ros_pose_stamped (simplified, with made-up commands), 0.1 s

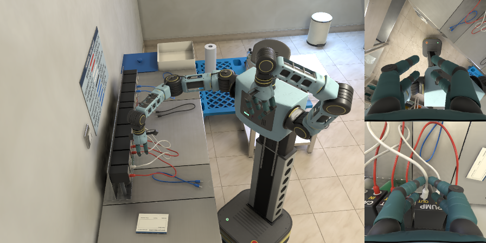R 564 -342 1086, 0 0 -100, 53 85 0, 3, tips 19 -6 132, 19 13 133, -19 21 131, -19 -21 131. L 317 156 1500, 0 0 -100, 0 -100 0, 22, tips 19 19 131, 19 -19 131, -19 -19 131, -19 19 132. Base. Camera 1128 727 2325, -46 -59 -67, -76 65 -6
right_pose: {position: {x: 0.5642, y: -0.3415, z: 1.0861}, orientation: {x: -0.273, y: -0.962, z: -0.002, w: 0.000}}
right_gripper: {position: 0.0031}
right_thumb: {thumb_x: 0.0185, thumb_y: -0.0063, thumb_z: 0.1323}
right_index: {index_x: 0.0186, index_y: 0.0130, index_z: 0.1326}
right_middle: {middle_x: -0.0186, middle_y: 0.0209, middle_z: 0.1313}
right_ring: {ring_x: -0.0186, ring_y: -0.0211, ring_z: 0.1310}
left_pose: {position: {x: 0.3166, y: 0.1560, z: 1.4998}, orientation: {x: 1.000, y: 0.001, z: -0.001, w: 0.000}}
left_gripper: {position: 0.0216}
left_thumb: {thumb_x: 0.0186, thumb_y: 0.0188, thumb_z: 0.1311}
left_index: {index_x: 0.0186, index_y: -0.0189, index_z: 0.1311}
left_middle: {middle_x: -0.0186, middle_y: -0.0194, middle_z: 0.1313}
left_ring: {ring_x: -0.0186, ring_y: 0.0194, ring_z: 0.1315}
base: {forward: 0.0000, left: 0.0000, turn_left: 0.000}

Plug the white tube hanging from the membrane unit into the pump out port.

right_pose: {position: {x: 0.5733, y: -0.3475, z: 1.1208}, orientation: {x: -0.274, y: -0.962, z: -0.002, w: 0.001}}
right_gripper: {position: 0.0000}
right_thumb: {thumb_x: 0.0186, thumb_y: 0.0099, thumb_z: 0.1242}
right_index: {index_x: 0.0186, index_y: -0.0127, index_z: 0.1204}
right_middle: {middle_x: -0.0186, middle_y: 0.0213, middle_z: 0.1313}
right_ring: {ring_x: -0.0186, ring_y: -0.0206, ring_z: 0.1308}
left_pose: {position: {x: 0.3168, y: 0.1560, z: 1.4999}, orientation: {x: 1.000, y: 0.001, z: -0.002, w: 0.001}}
left_gripper: {position: 0.0220}
left_thumb: {thumb_x: 0.0186, thumb_y: 0.0192, thumb_z: 0.1316}
left_index: {index_x: 0.0186, index_y: -0.0195, index_z: 0.1312}
